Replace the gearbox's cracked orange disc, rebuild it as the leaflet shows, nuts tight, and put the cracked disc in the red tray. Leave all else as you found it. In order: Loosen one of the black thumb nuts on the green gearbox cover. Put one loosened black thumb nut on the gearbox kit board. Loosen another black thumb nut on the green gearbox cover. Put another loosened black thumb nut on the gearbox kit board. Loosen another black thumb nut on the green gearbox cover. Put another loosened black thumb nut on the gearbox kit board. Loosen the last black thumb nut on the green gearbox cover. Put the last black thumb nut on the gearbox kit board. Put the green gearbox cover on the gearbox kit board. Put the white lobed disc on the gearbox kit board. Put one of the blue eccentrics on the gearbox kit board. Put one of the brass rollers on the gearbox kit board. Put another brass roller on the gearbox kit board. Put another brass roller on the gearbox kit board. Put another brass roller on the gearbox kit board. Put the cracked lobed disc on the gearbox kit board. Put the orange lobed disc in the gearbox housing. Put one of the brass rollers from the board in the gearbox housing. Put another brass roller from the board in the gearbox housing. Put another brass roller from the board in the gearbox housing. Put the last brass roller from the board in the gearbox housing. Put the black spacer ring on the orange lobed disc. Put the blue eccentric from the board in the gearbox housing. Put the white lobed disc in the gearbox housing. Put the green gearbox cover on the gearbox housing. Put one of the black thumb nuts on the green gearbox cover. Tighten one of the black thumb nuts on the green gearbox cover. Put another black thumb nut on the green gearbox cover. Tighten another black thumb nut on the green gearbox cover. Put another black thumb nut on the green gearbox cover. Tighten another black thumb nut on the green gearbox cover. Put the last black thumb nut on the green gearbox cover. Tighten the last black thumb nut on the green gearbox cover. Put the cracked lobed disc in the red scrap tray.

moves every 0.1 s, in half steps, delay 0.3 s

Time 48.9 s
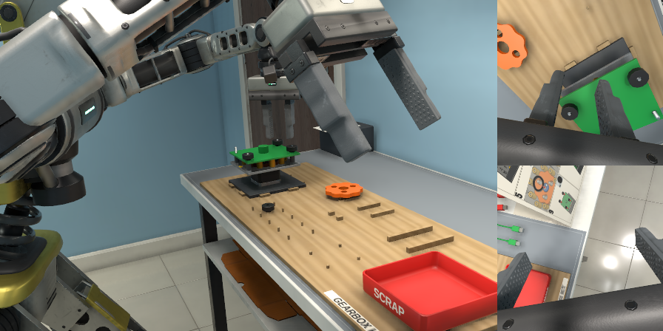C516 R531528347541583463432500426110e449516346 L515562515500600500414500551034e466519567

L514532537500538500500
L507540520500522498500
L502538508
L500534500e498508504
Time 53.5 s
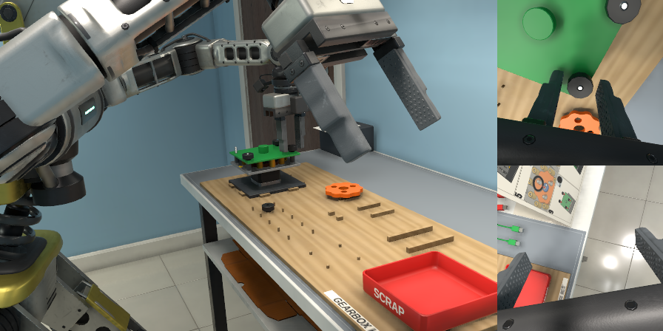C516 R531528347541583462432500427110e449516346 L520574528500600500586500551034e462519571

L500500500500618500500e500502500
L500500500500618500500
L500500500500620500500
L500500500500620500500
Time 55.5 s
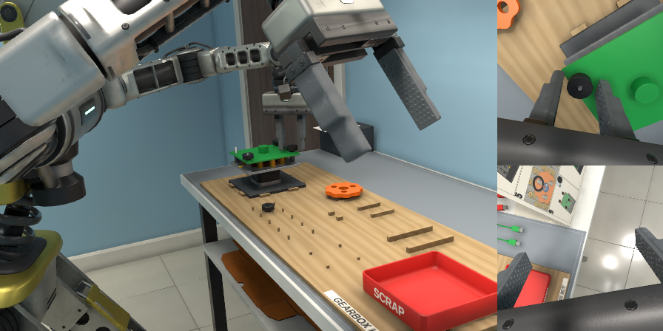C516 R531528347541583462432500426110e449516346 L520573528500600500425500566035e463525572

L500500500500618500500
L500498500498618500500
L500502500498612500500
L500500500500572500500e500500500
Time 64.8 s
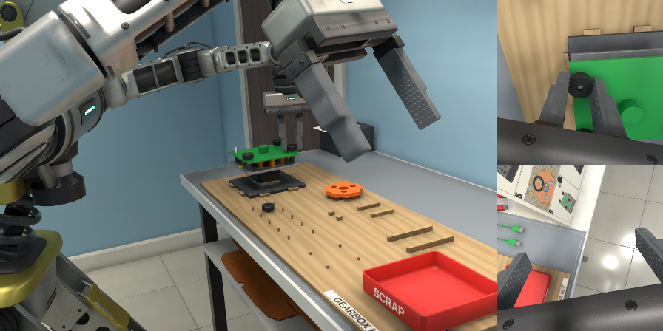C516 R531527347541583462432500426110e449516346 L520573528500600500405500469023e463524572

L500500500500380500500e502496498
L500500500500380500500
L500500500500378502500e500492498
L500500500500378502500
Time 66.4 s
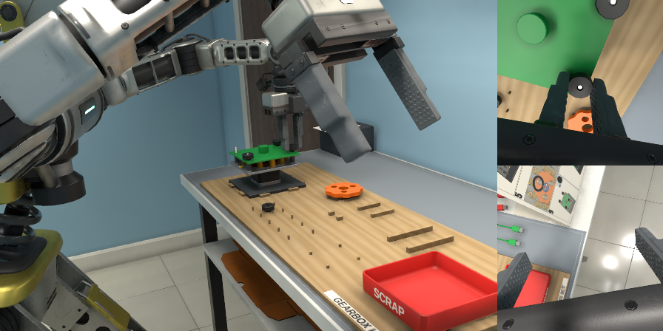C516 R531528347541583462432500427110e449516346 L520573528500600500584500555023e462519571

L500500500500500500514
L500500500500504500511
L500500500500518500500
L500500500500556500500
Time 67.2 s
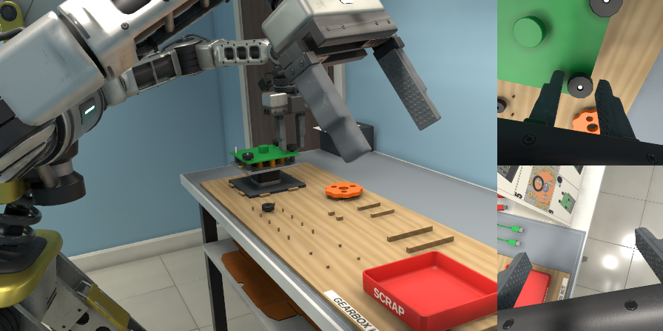C516 R531528347541583462432500427110e449516346 L520573528500600500598500519034e462520571

L500500502500620500500
L500500502500620500500e500500500
L500500500500620500500
L500500498500620500500
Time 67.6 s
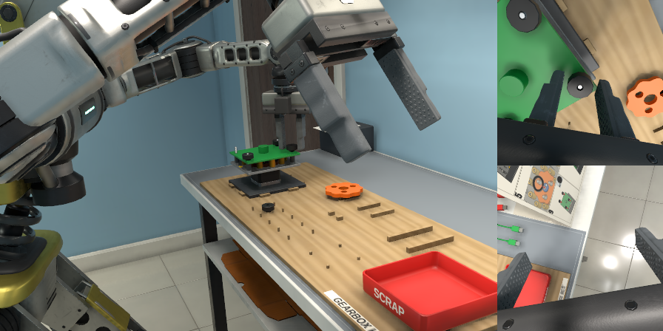C516 R531528347541583462432500426110e449516346 L520573528500600500570500429034e463522572

L500500500500618500500
L500500500500618500500e502506500
L500500500500620500500
L500500500500620500500e502500498
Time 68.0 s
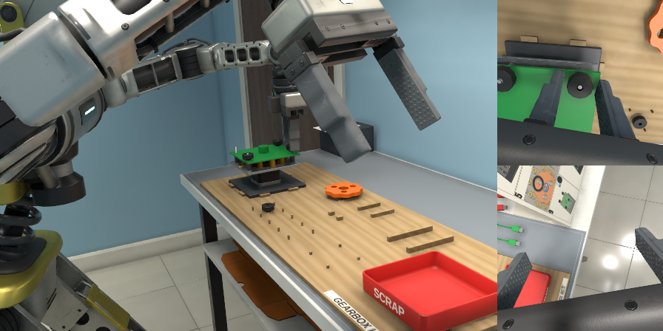C516 R531528347541583462432500426110e449516346 L520573528500600500491500400034e463523572

L500502500500620500500
L500500500500620500500
L500500500500620500500
L500500500500618500500e500500500
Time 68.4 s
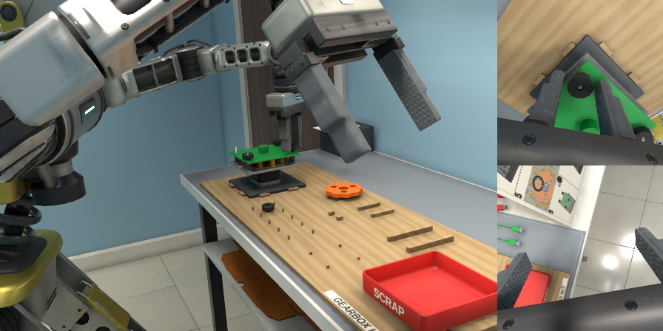C516 R531528347541583462432500427110e449516346 L520573528500600500424500435034e463523572

L500500500500618500500
L500498500500620500500
L500500500500620500500
L500500500500620500500e500500500
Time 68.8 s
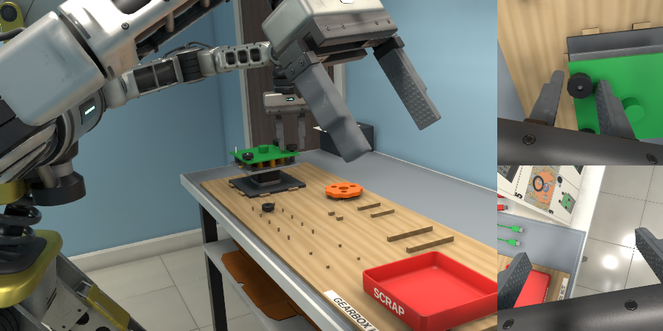C516 R531527347541583462432500426110e449516346 L520573528500600500402500517034e463524572

L500502500500620500500
L500500500498620500500
L500500500498618500500e498500502
L500500500500618500500
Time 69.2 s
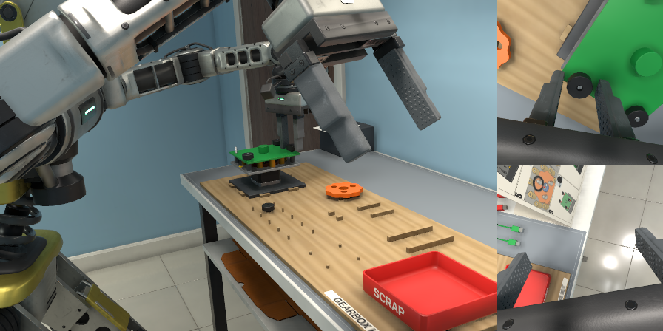C516 R531528347541583462432500426110e449516346 L520573528500600500451500587034e463525571

L500498500500612498500
L500500500500572500500
L500500500500526500500
hold
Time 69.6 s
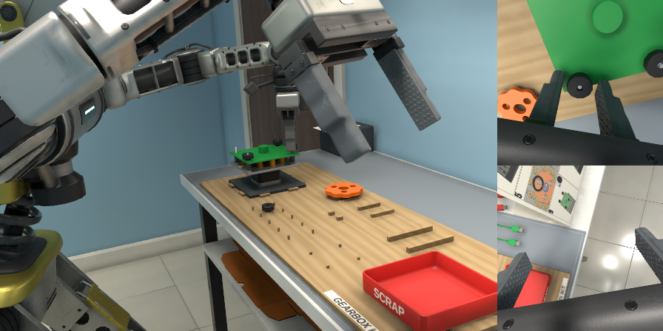C516 R531528347541583462432500427110e449516346 L520573528500600500534500594034e463526572

hold
L500500502500500500480
hold
L500500500
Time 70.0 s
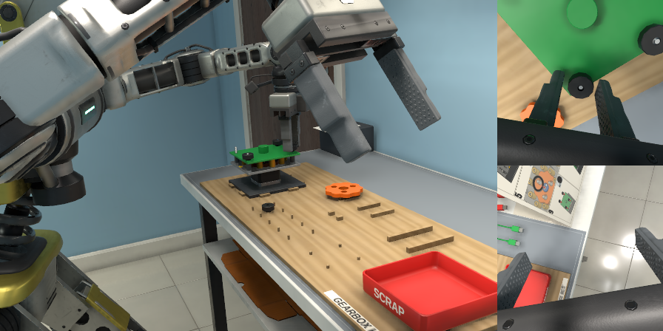C516 R531528347541583462432500427110e449516346 L520573528500600500545500590034e463526572

hold
L500500500500492500500
L500500500500450500500
L500500500500406500500e500496500
L500500500500384500500
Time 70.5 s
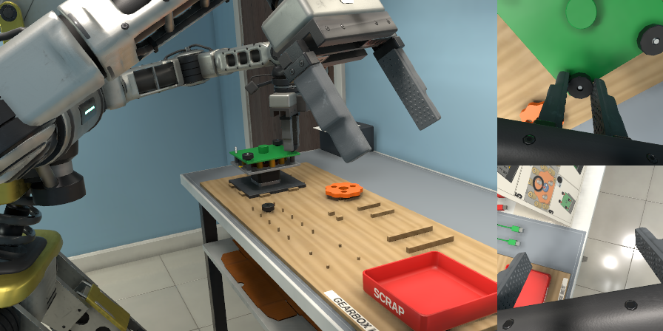C516 R531528347541583462432500426110e449516346 L520573528500600500544500590025e463526572

L500500500500380500500e498490500
L500500500500380500500
L500500500500380500500
L500500500500378500500
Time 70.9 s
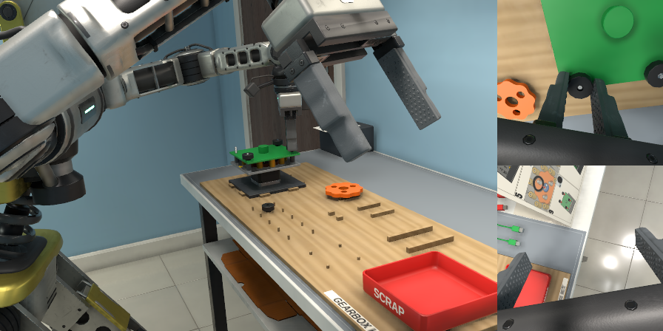C516 R531528347541583462432500427110e449516346 L520573528500600500478500598025e463525572

L500500500500378500500e500494500
L500500500500380500500
L500500500500380500500
L500500500500380502500e500494498
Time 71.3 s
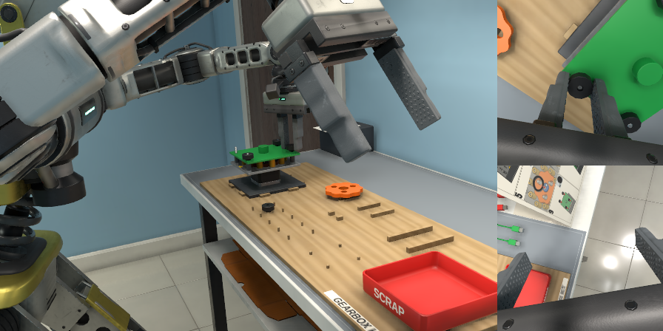C516 R531527347541583463432500426110e449516346 L520573528500600500406500535025e463525572

L500500500500380502500
L500500500500380500500
L500500500500378500500e502494498
L500500500500378502500
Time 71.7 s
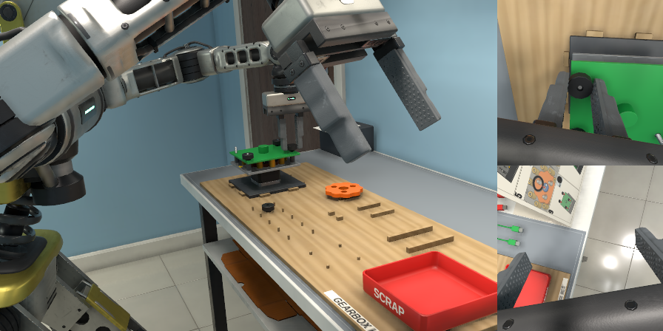C516 R531528347541583462432500427110e449516346 L520573528500600500414500450025e463524572

L500500500500380502500
L500500500500380500500e500490498
L500500500500380500500
L500500500500380500500
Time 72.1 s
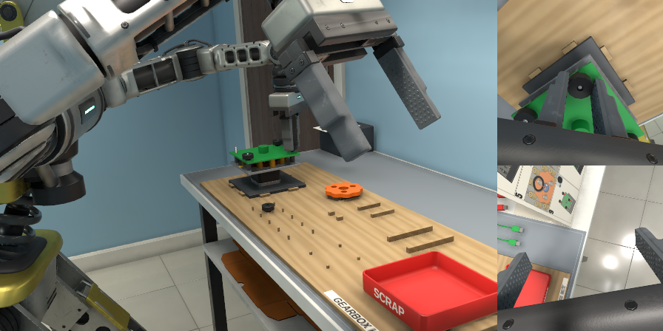C516 R531528347541583462432500427110e449516345 L520573528500600500485500401025e463523572

L500500500500380500500e498492500
L500500500500378500500
L500500500500378500500
L500500500500380500500
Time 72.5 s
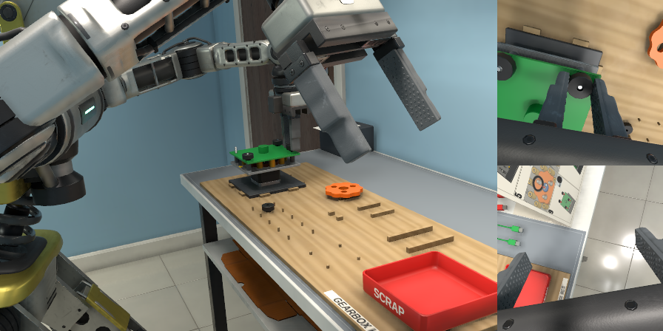C516 R531528347541583462432500426110e449516346 L520573528500600500567500425025e463521571

L500500500500380500500e500490498
L500500500500380500500
L500500500500388500500
L500500500500428502500
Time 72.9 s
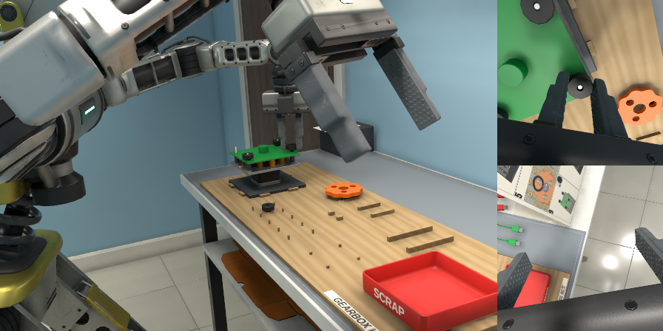C516 R531527347541583462432500426110e449516346 L520573528500600500600500505025e462520571

L500500500500472500500
hold
hold
L500500500500506500514
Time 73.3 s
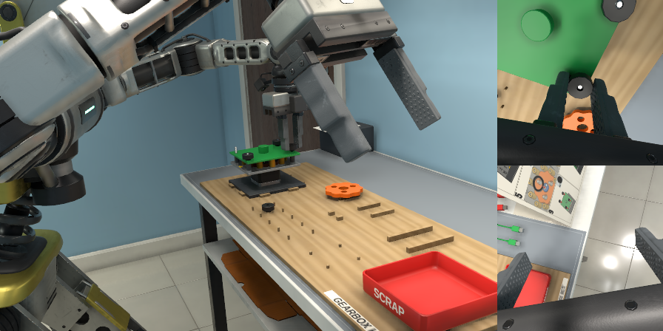C516 R531528347541583462432500426110e449516346 L520573528500600500583500556025e462519571

L500500500500518500510
L500500500500556500500e502500498
L500500500500596500500
L500500500500614500500e500502500
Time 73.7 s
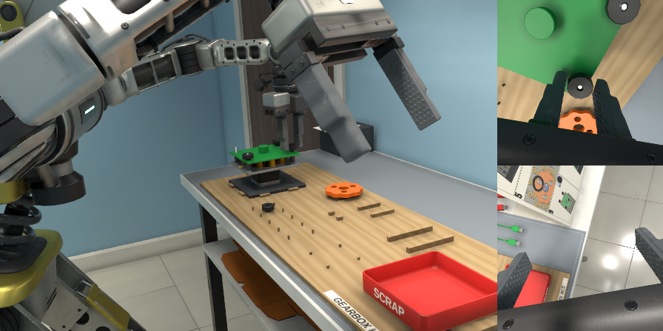C516 R531528347541583462432500426110e449516346 L520573528500600500585500553039e462519571

L500500500500618500500
L500500500500620500500
L500500500500620500500e502506500
L500500500500620500500
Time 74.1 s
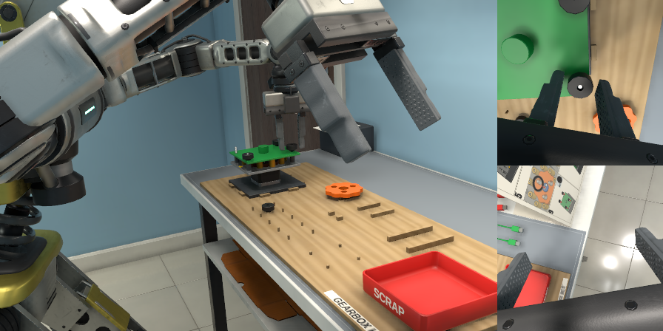C516 R531528347541583462432500427110e449516346 L520573528500600500599500488035e462520571

L500500500500620500500
L500500500500620500500e500504500
L500500502500618500500
L500500500500618500500
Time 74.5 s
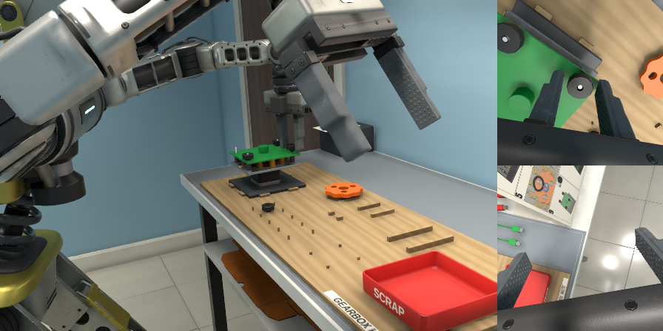C516 R531527347541583462432500426110e449516346 L520573528500600500553500415035e463522572

L500502500500620500500e502506500
L500500500500620500500
L500500500500620500500
L500500500500620500500e502502498
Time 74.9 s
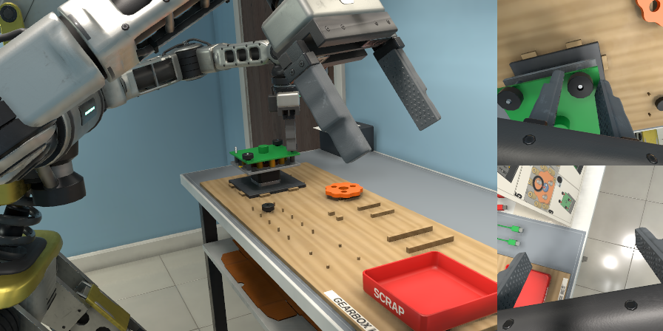C516 R531527347541583462432500426110e449516346 L520573528500600500459500409035e463523572

L500500500500618500500
L500498500500618500500
L500500500500620500500e500502500
L500500500500620500500
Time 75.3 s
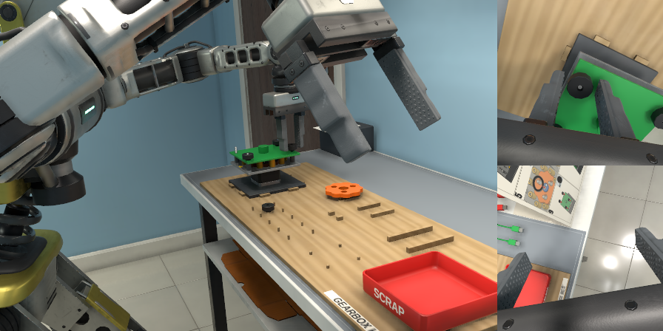C516 R531528347541583462432500427110e449516346 L520573528500600500404500474035e463524572

L500500500500620500500
L500502500500620500500e500502500
L500500500500620500500
L500500500498618500500
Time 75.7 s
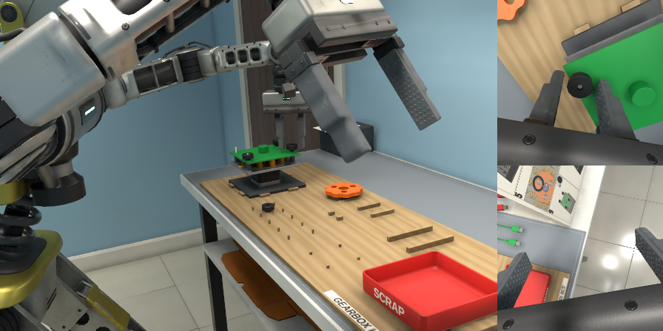C516 R531528347541583462432500427110e449516346 L520573528500600500418500558035e463525571

L500500500498618500500
L500500500500620500500e498500502
L500500500500612498500
L500500500500570500500
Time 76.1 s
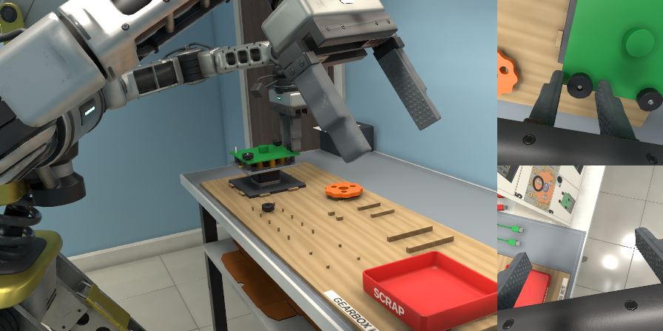C516 R531528347541583462432500427110e449516346 L520573528500600500492500600035e463526572

L500500500500526500500
hold
L500500500
L500500502500500500480
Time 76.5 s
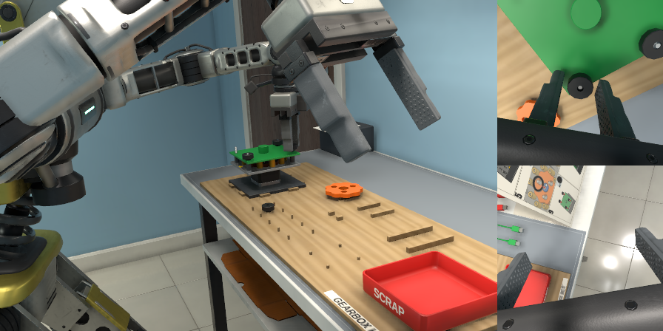C516 R531528347541583462432500427110e449516346 L520573528500600500544500590035e463526572

hold
L500500500
hold
L500500500500492500500
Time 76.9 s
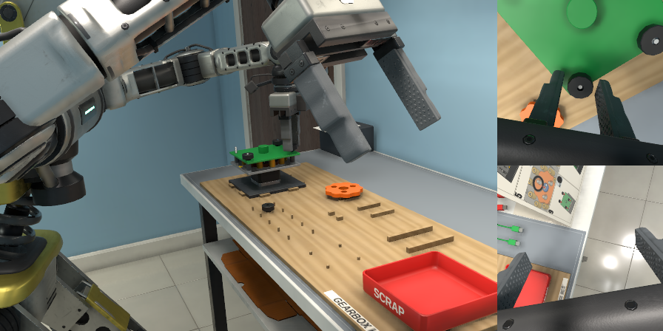C516 R531528347541583462432500427110e449516346 L520573528500600500545500590025e463526572

L500500500500454500500
L500500500500412500500e500496500
L500500500500392500500
L500500500500388500500
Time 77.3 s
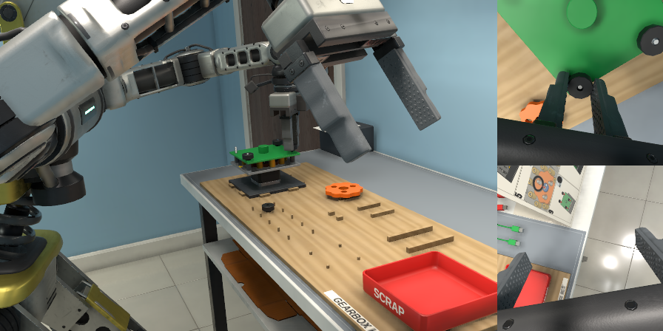C516 R531528347541583462432500427110e449516346 L520573528500600500532500595025e463526572

L500500500500386500500e498492500
L500500500500386500500
L500500500500388500500
L500500500500388500500
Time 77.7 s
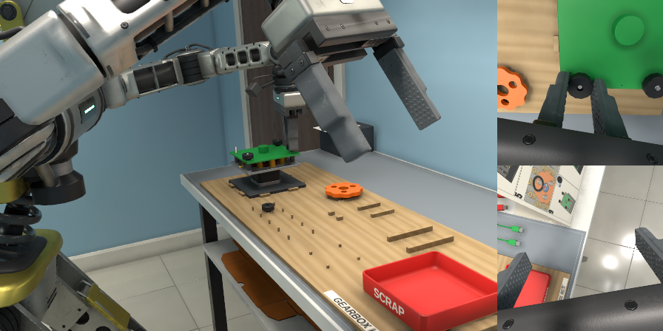C516 R531528347541583462432500427110e449516345 L520573528500600500453500588025e463525572

L500500500500386500500e500496500
L500500500500386500500
L500500500500388500500e498488500
L500500500500388500500
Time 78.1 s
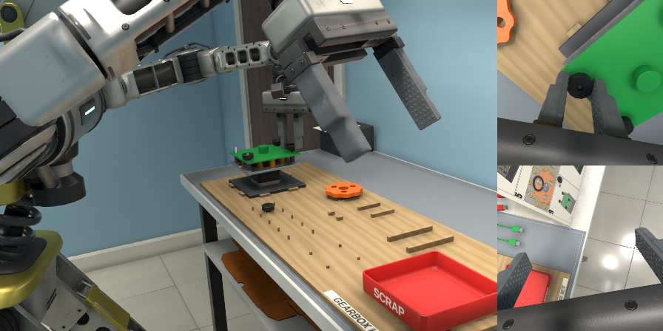C516 R531527347541583462432500426110e449516346 L520573528500600500406500535025e463525572

L500500500500386500500
L500500500500386500500
L500500500500388502500e500492498
L500500500500388502500
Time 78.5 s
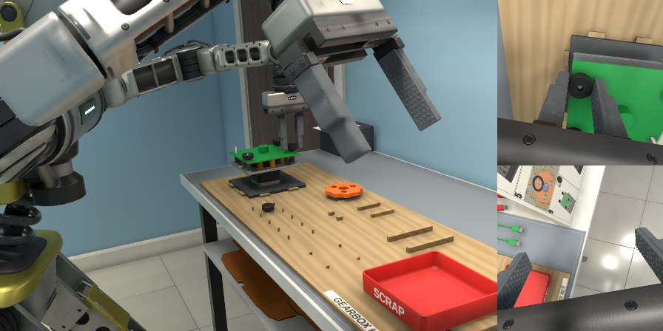C516 R531528347541583462432500427110e449516346 L520573528500600500416500445025e463523572

L500498500500388500500
L500498500500386500500
L500496502500386500500e498490500
L500496500500394500500
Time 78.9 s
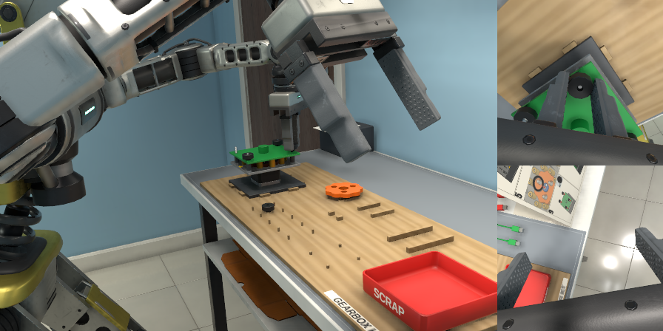C516 R531528347541583462432500427110e449516346 L520573528500600500484500401025e463522571

L500496500500434500500
L500500500500476500500
L500500500
hold
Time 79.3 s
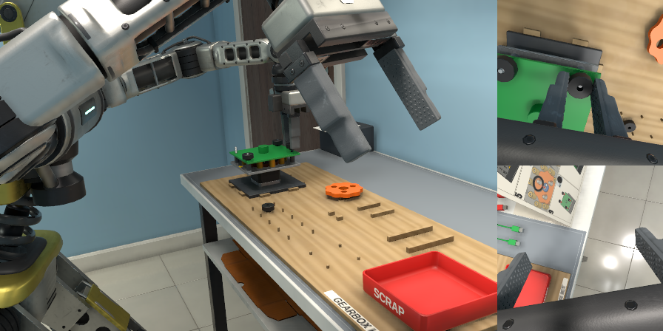C516 R531528347541583462432500427110e449516346 L520572528500600500549500413025e463521571

L500498500
L500484500
L498468500500502500500
L494456494500510500500
L489456485500520500500
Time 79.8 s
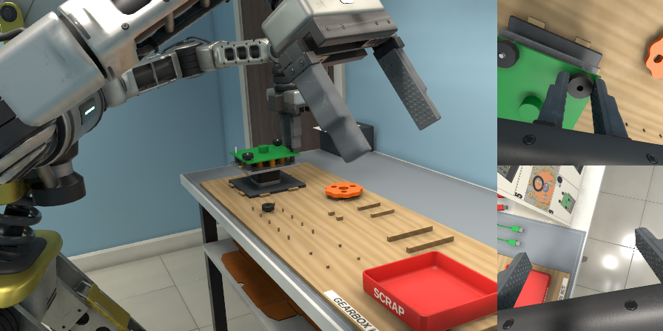C516 R531528347541583462432500426110e449516346 L520572528500600500552500415025e463521571

L477470475500536500500
L467488467500550502500
L464498460500562502500e500494498
L460500454500568500500
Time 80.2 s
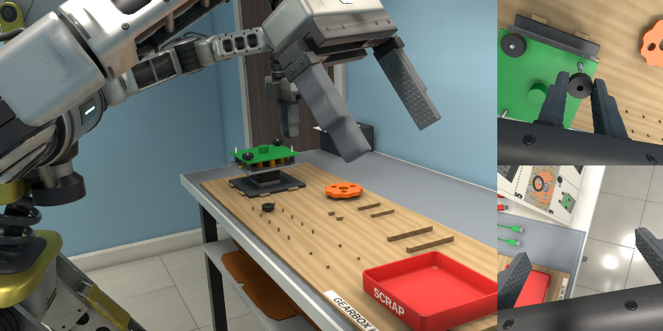C516 R531528347541583462432500426110e449516346 L519563526501600500543499410025e462518571

L458500454500570500500
L458500454500568500500
L458502454500568500500
L458500454500568502500
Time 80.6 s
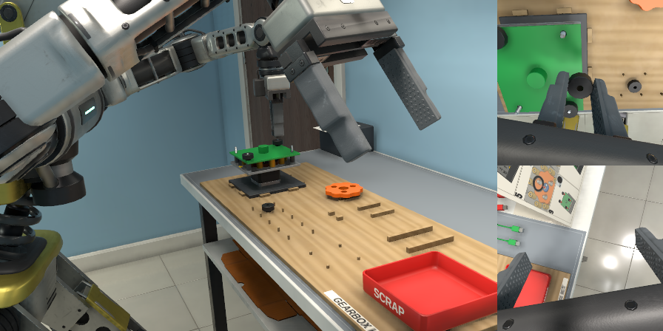C516 R531528347541583462432500427110e449516346 L509562516500600500491500400025e462517570

L458500454500570502500e511496486
L458500454498570500500e511494484
L458502454498568500500
L458508456500566502500
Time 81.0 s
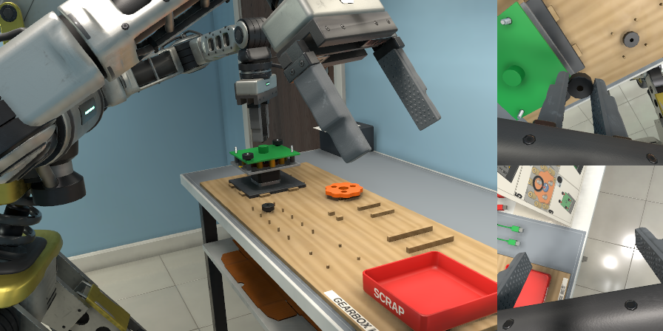C516 R531528347541583462432500427110e449516346 L501562508500600500449500414025e464517568

R500500500 L464538462500558502500
L473572471500544500500
L485598485500524500500
L494606496e506544500
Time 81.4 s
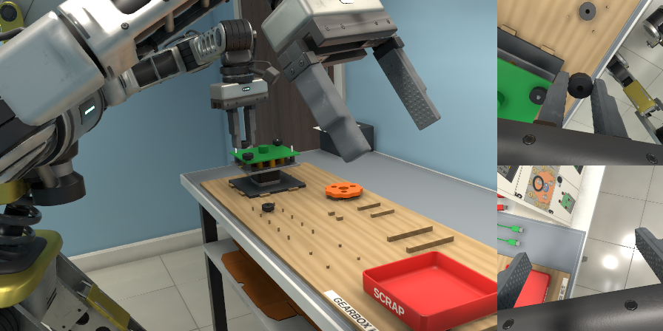C516 R531528347541583462432500427110e449516346 L492564498500600500414500449025e467519565

L500592500e502538504
L500570500
L500548500
L500530500
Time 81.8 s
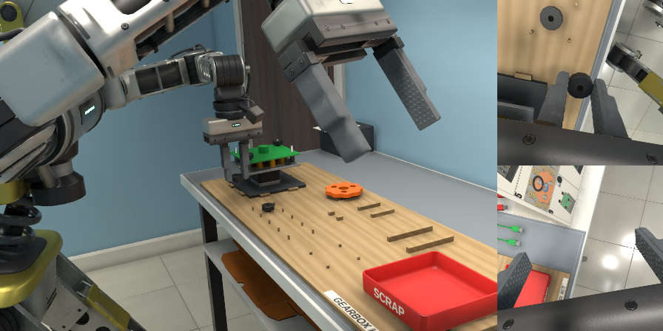C516 R531528347541583462432500427110e449516346 L489584495499600500407500463025e469528564

L500514500
hold
hold
L500500500500502500515
